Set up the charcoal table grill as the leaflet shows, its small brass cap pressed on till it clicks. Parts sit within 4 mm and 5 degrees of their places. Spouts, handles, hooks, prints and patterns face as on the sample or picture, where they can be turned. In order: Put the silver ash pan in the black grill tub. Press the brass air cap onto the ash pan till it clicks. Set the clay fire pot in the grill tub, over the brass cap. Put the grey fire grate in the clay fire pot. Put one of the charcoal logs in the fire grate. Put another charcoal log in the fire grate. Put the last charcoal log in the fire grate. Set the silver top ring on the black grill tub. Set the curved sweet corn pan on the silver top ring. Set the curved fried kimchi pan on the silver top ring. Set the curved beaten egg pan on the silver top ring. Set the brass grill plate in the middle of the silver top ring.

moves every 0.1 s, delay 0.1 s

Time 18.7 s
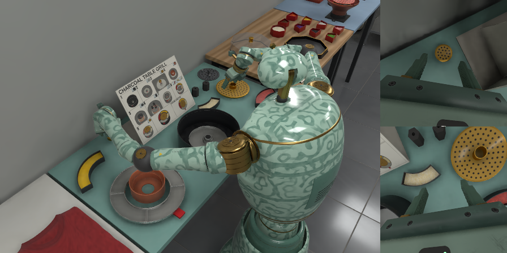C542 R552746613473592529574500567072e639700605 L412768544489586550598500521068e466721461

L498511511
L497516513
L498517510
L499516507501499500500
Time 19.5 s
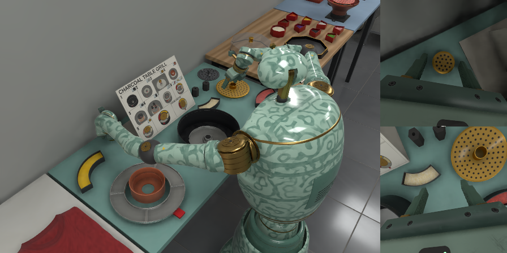C542 R553746613473592529574500567072e639700605 L411778549489586551598500522068e469724472

hold
L500499499500500500460
L500499499500500500460
L500499499500500500460
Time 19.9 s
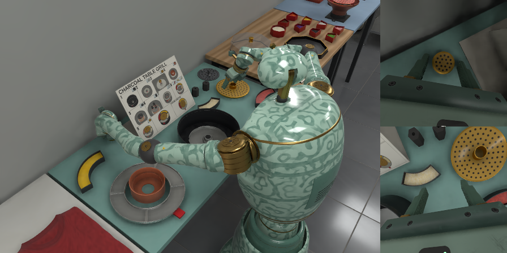C542 R553746612473592529574500567072e639700605 L411778549489586550598500522048e469723472

L500499499500500500490
L500499500500500500490
L501499500500500501490
hold
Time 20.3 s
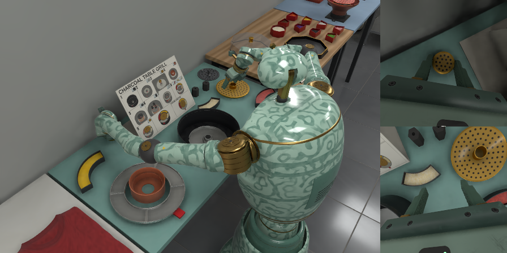C542 R553746612473592529574500567072e639700605 L411778549489586550598500522046e469723472

hold
hold
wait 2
L501496498
L502491494
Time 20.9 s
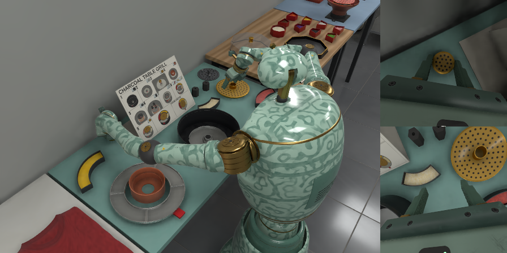C542 R553746613473592529574500567072e639700605 L411778549488586550598501522046e469724470

L506485487
L512479481
L521476475500500499500
L529475471
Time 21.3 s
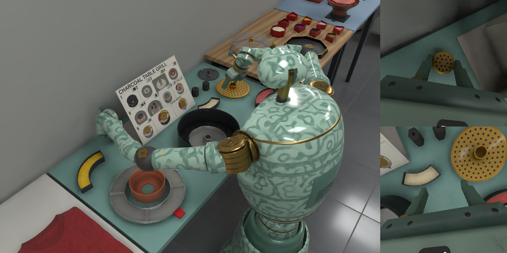C542 R553746612473592529574500567072e639700605 L415770543488585550598501522046e465723455

L535476470500500499500
L538476471500499499500
L540477475
L542478478
